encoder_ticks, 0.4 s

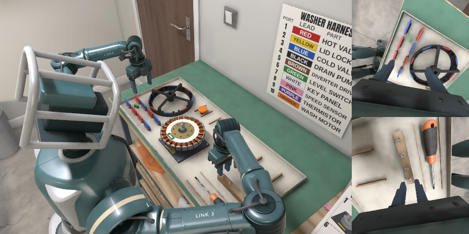R joints 103 37 -101 106 -81 83 -22, 435 -129 76, -1 1 -100, -100 1 1, 23. L joints 133 75 -122 103 -77 97 130, 404 409 154, -1 -1 -100, 97 25 -1, 80. Torso joints 338. Base. Camera 19 -561 878, 36 65 -67, 83 -55 -7
3214,2467,896,3253,1129,2997,1797,23,3558,2898,664,3219,1171,3156,3530,80,338,0,0,2048

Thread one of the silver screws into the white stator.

3201,2467,888,3254,1114,2984,1799,23,3558,2898,664,3219,1172,3156,3530,80,338,0,0,2048
